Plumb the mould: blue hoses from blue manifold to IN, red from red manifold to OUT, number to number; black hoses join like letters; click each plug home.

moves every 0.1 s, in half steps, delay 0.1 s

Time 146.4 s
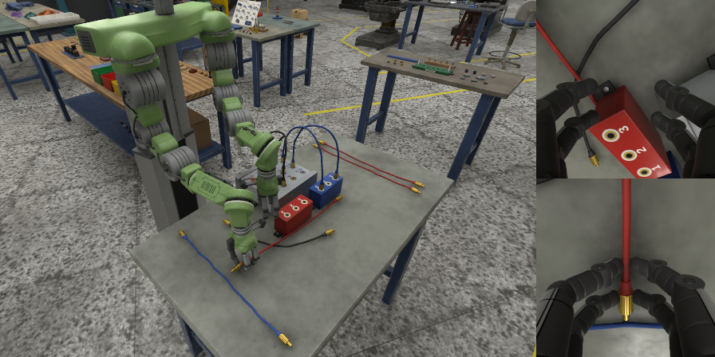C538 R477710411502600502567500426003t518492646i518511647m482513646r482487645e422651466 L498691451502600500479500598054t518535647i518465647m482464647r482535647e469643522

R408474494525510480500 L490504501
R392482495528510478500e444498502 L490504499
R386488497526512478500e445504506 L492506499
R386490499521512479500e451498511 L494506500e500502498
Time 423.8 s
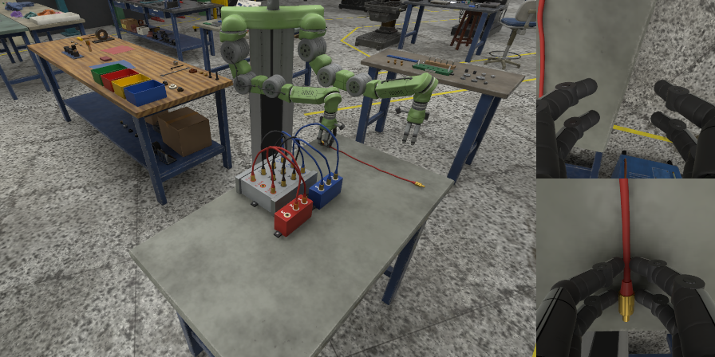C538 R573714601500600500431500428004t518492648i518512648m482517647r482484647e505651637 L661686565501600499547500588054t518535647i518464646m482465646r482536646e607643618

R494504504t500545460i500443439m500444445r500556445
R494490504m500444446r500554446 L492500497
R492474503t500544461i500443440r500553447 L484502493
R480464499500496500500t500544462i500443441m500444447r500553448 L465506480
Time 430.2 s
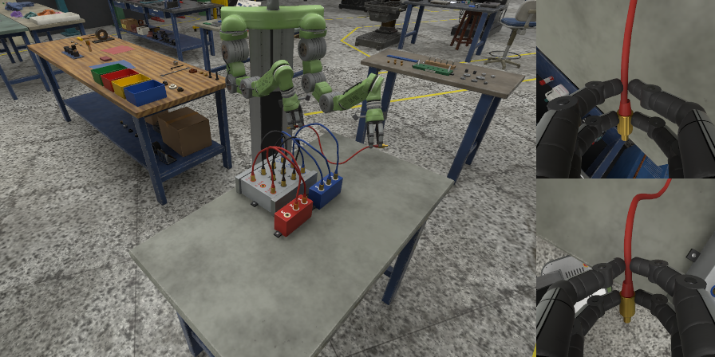C538 R532670569532595499481505402002t518493646i518511647m482515646r482489645e477648627 L611676537506582443517555582003t519509647i518490647m482487645r482513645e577669628

R500430468498484470500 L458416501453486515500
R498432470500486468500 L458416501455488517500
R496434472500488468500 L456416501455490517500
R496432472500488468500 L456414499453490517500
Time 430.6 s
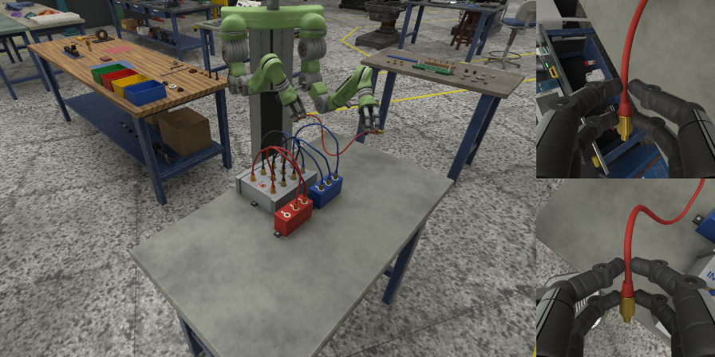C538 R533656562552585503494508400002t518493646i518511647m482515646r482489645e474643620 L603658536506560420502580560003t519509647i518490647m482487645r482513645e572674636

R496432472502488466500 L454412499453492519500
R496434472502490466500 L454410499455494519500
R494434472502490466500 L454410499455496517500
R496434472502492466500 L450408499455498515500
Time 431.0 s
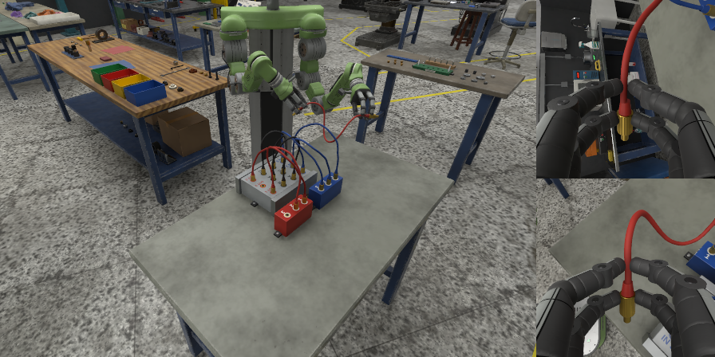C538 R533642556570571510504510401002t518493646i518511647m482515646r482489645e470637612 L594640535506532405488594531003t519509647i518490647m482487645r482513645e568678640

R496434472504492468500 L450408499459500515500
R498432468504494472500 L448404499463502516500
R500434466504496476500 L450406497467504512500
R502440470501498482500 L456418497473504508500
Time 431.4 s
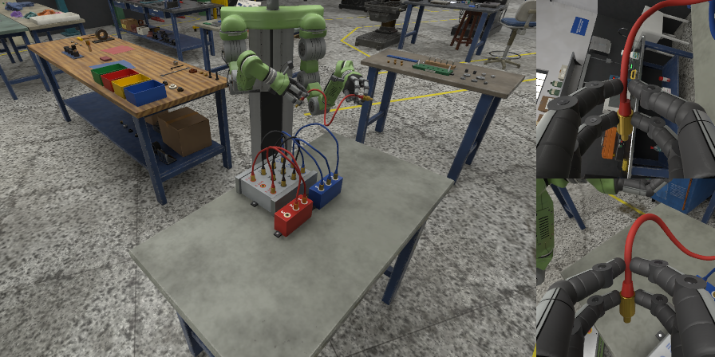C538 R533627549582554517513511401002t518493646i518511647m482515646r482489645e467631605 L584620534505504400477597502003t519509647i518490647m482487645r482513645e565679640

R504450476501498490500e500474466 L466434500482502507500
R503470488 L480460503
R500488498
hold
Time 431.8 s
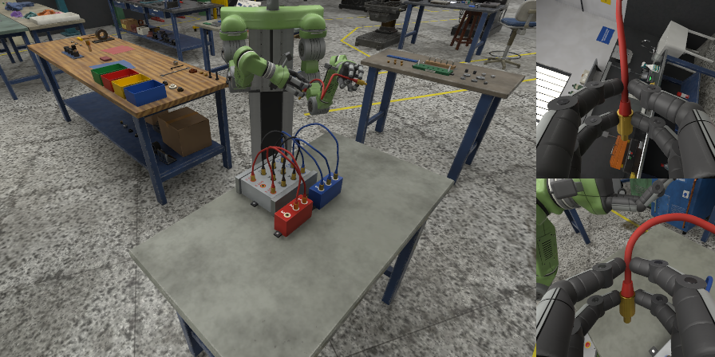C538 R534617543586547519515511402002t518493646i518511647m482515646r482489645e467625598 L577606533503490401472595490003t519509647i518490647m482487645r482513645e563677636

hold
hold
hold
hold
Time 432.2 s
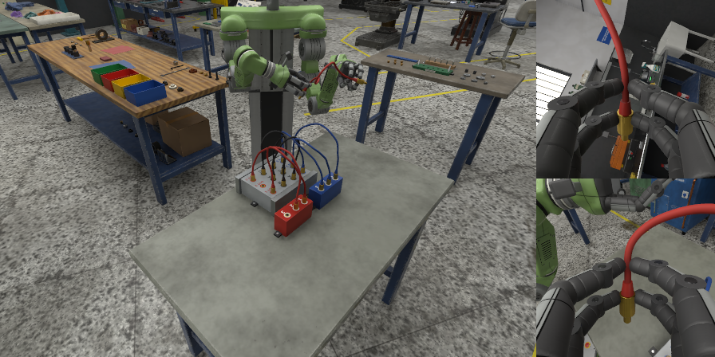C538 R534617543586547519515511402002t518493646i518511647m482515646r482489645e467625598 L577606533503490401472595490003t519509647i518490647m482487645r482513645e563676636

hold
L500498502
L500500502
L500500502
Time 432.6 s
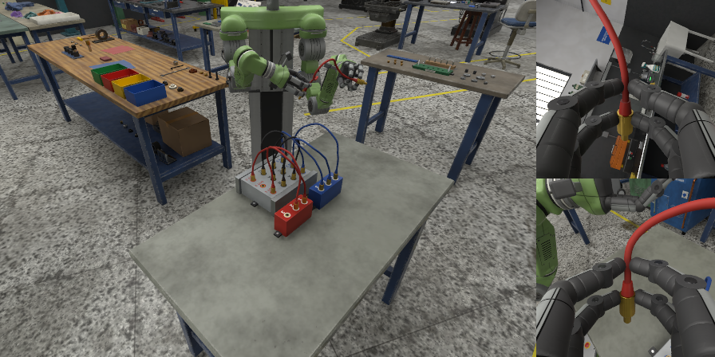C538 R534617543586547519515511402002t518493646i518511647m482515646r482489645e467625598 L577606533503490401472595490003t519509647i518490647m482487645r482513645e563676636

hold
hold
B500499501
B502496502
B504492504
